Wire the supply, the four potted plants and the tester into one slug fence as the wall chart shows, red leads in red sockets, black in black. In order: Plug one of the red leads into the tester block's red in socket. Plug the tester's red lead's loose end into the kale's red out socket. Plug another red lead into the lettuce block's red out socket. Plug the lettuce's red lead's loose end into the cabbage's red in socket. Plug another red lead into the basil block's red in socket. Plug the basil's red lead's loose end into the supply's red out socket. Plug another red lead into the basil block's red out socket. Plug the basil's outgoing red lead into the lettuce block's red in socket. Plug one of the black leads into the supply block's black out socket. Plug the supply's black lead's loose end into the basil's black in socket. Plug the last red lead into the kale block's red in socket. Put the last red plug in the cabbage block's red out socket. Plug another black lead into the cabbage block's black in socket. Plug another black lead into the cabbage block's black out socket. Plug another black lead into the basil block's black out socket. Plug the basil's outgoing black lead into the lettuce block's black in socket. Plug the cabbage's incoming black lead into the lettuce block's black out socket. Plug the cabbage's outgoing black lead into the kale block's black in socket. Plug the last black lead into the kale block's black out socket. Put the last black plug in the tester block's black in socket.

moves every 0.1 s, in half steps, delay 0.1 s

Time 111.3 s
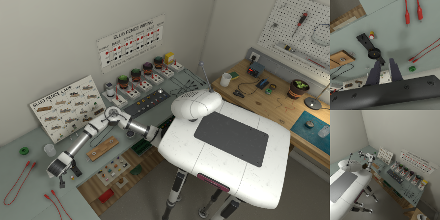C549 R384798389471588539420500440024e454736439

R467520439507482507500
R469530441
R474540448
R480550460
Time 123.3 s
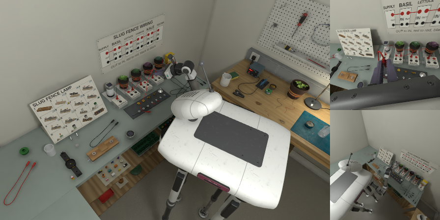C549 R509732529423554535542500591010e591780486

R477570587500512500500
R477568589500512500500
R476566591500512500500
R476564591502512500500
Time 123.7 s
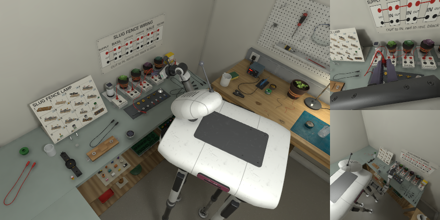C549 R504747548426554541549501587010e587789487

R476562593502512500500
R476560593500512500500
R474560595500512500500
R476560595500514500500
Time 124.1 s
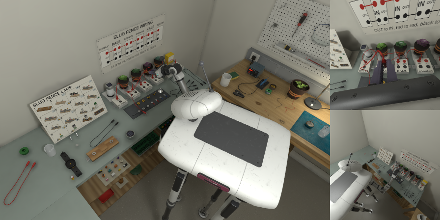C549 R500761567430554547556500583010e581793490

R476560595500514500500
R476560593502512500500
R476564591502512500500
R477570587502512502500
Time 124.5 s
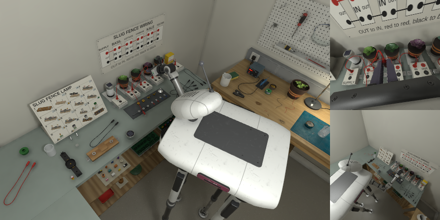C549 R495774587434554552562500578010e573794494

R481582570500512502500
R488594552500512500500
R493600529500510500500
R499598512
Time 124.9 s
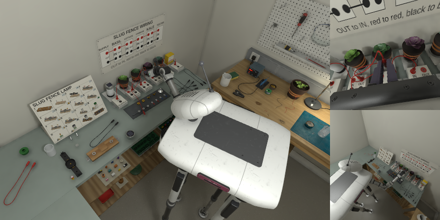C549 R491791601439554557568500573010e565798495

R502576504
R500550500
R500522500
hold
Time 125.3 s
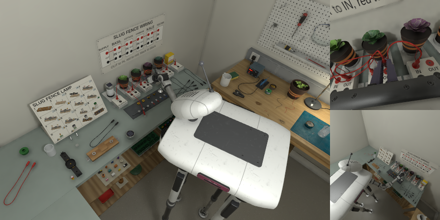C549 R491808603440554559570500571010e564806492

hold
hold
R498510496498500498500
R495520494498500496500
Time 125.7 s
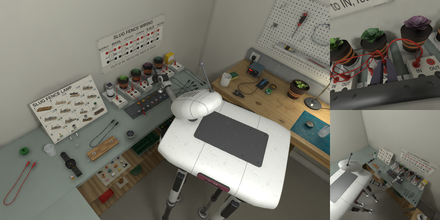C549 R491809603440554559570500571010e564807492

R496522496498500496500
R498516498
R500512500
R500512500
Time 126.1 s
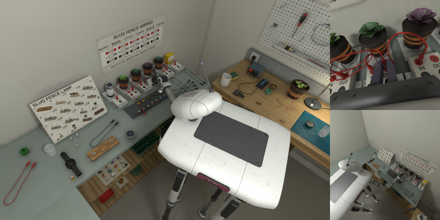C549 R490813602441556558570500571010e563808492

R500512500
R500516500
R500516502
R500516502
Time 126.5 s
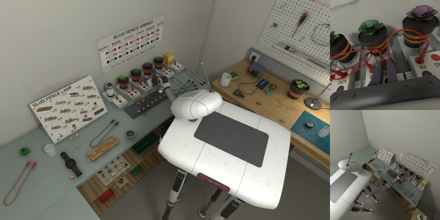C549 R490814602441556558570500571010e563809491

hold
hold
R500518502
R500524502
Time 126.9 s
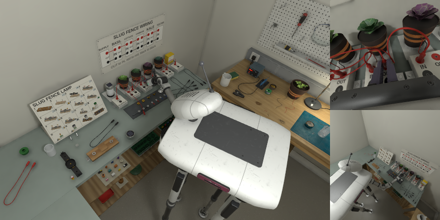C549 R490815602441556558570500572010e563809491

R500528502
R500530502
R500528502
R500522502
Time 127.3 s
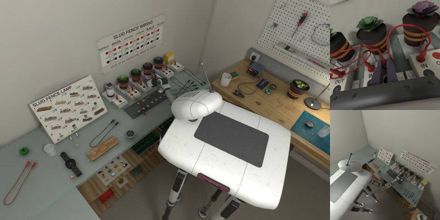C549 R490816602440555559570500572010e563810490

R500512502
R500504502
R500500502
R500498502
hold
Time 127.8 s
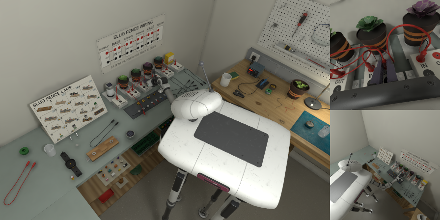C549 R490816602441556558570500572010e563810490

hold
R500496502500500500514
hold
hold
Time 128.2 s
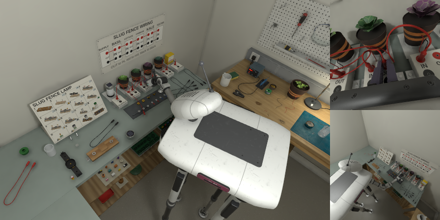C549 R490816602441557557570500572010e563809491

hold
R500502500
hold
R504498496
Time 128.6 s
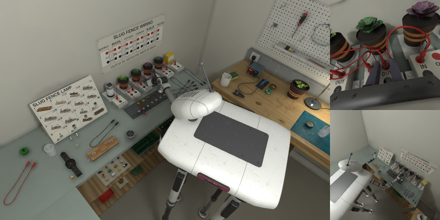C549 R490816602441557558570500572024e563809491

R511490491
R520480480e515510488
R531470468498502498500
R540460461491504491500
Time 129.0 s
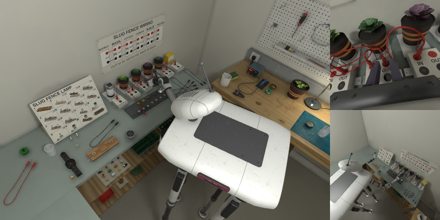C549 R493813599441557558570500571024e565810490

R544452461482506482500
R542448461475508477500
R538448462473508473500
R534448458471508473500
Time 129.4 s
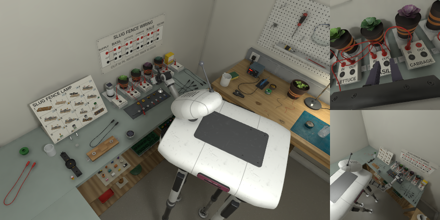C549 R502803591452571552574500568024e571804490

R527450453471508473500
R518460442471510475500
R505474431469510475500
R494488426469508475500
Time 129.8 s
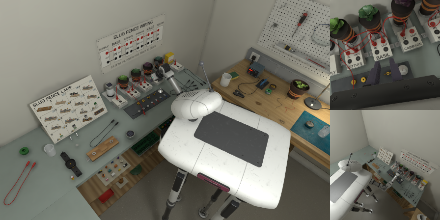C549 R507794580469587539578500562024e573790495

R486498423469508475500e492442517
R482504424467510475500e501428512
R482506424467510477500e497424512
R482508424467508477500e489432511
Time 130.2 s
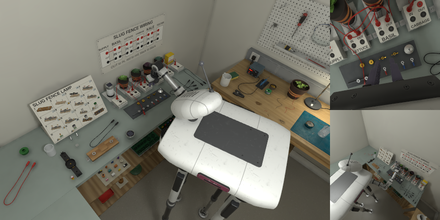C549 R504793564487597519582500557024e572778498

R480510424468508479500e487434509
R480510424468510479500
R479510422466510480500
R479512422466508480500
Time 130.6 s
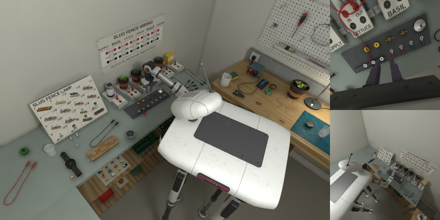C549 R500795548502600497586499551024e569766500

R480516424466508482500
R480524428466510482500e484400498
R483532431464510482500e478394498
R490540441466512482500e470442501
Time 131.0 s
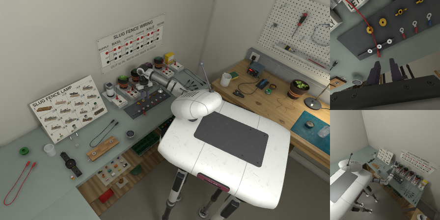C549 R495799533515595473589499546024e563758502

R487556451466510484500e461488508
R490554467472508487500e463494508
R494538479483504494500e478498504
R497520488492502499500e492498501
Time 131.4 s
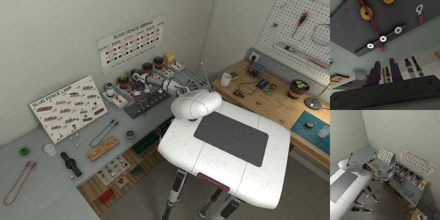C549 R493810524522585452592499540024e556751503

R499508494
hold
hold
R500520498511502505495e513486495
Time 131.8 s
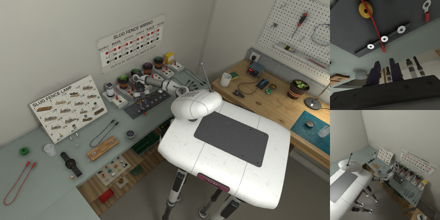C549 R493812522521584450592500540024e555750503

R502542496519504508500e527476489
R506550495521504508500e531482489
R504544496519504508500
R500536498513502507500
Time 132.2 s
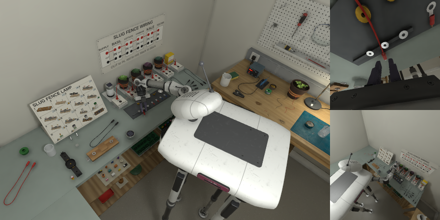C549 R493820522517590460593500538019e559747502

R500526500
R500518500
R500514500
hold
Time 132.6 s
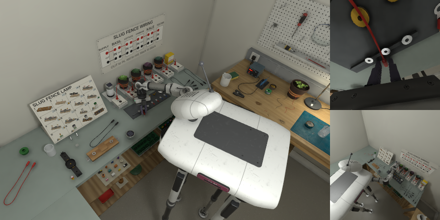C549 R493825522514592464593500537019e562749501

hold
R500506500500500500481
hold
hold
hold
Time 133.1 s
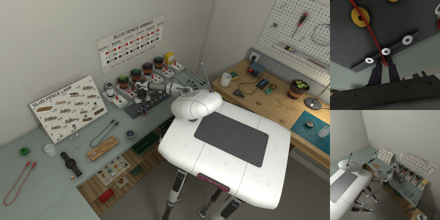C549 R493825521514592464593501537011e562749501

hold
hold
R504500500
R504490500
R504466498
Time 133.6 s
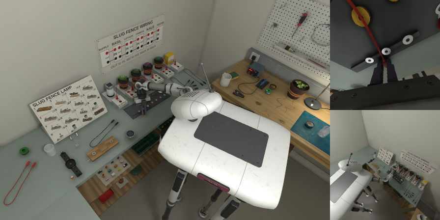C549 R493824521514592464593501537010e562749501

R506440495
R506424495506498501500
R506416495513496505500
R506412495521494508500
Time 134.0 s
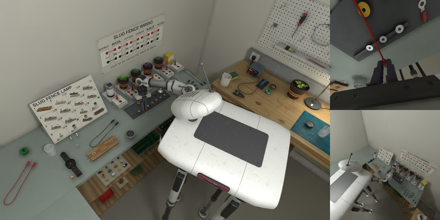C549 R494812521514593467593500538010e564743499

R504412498528492513500e545462469
R495418509530490515500e542480475
R484424524530490515500e526488483
R472438541530490517500e512506497
